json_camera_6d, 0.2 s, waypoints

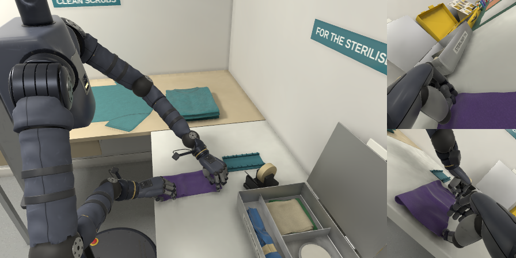R -104 247 956, 43 63 65, 81 -58 3, 28, tips 15 27 124, 21 69 125, 4 70 126, -12 70 122, -28 72 109. L 95 232 996, 28 93 25, -60 -4 80, 0, tips 21 -44 80, 17 -48 125, 6 -44 74, -10 -40 66, -22 -39 60. Base. Camera 1611, -1 -83 -56
{"right": {"position": [-0.104, 0.247, 0.956], "rotation": [-0.398, -0.510, 0.763, 0.812, -0.583, 0.034], "gripper": 0.028, "thumb": [0.015, 0.027, 0.124], "index": [0.021, 0.069, 0.125], "middle": [0.004, 0.070, 0.126], "ring": [-0.012, 0.070, 0.122], "little": [-0.028, 0.072, 0.109]}, "left": {"position": [0.095, 0.232, 0.996], "rotation": [-0.749, 0.372, -0.548, -0.602, -0.036, 0.798], "gripper": 0.000, "thumb": [0.021, -0.044, 0.080], "index": [0.017, -0.048, 0.125], "middle": [0.006, -0.044, 0.074], "ring": [-0.010, -0.040, 0.066], "little": [-0.022, -0.039, 0.060]}, "base": [0.000, 0.000, 0.000]}

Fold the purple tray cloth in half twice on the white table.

{"right": {"position": [-0.105, 0.249, 0.956], "rotation": [-0.398, -0.510, 0.762, 0.813, -0.582, 0.035], "gripper": 0.035, "thumb": [0.016, 0.019, 0.126], "index": [0.021, 0.069, 0.125], "middle": [0.004, 0.070, 0.126], "ring": [-0.012, 0.070, 0.122], "little": [-0.028, 0.071, 0.109]}, "left": {"position": [0.099, 0.232, 0.998], "rotation": [-0.748, 0.373, -0.548, -0.602, -0.037, 0.797], "gripper": 0.000, "thumb": [0.021, -0.044, 0.080], "index": [0.017, -0.048, 0.125], "middle": [0.006, -0.044, 0.074], "ring": [-0.010, -0.040, 0.066], "little": [-0.022, -0.039, 0.060]}, "base": [0.000, 0.000, 0.000]}
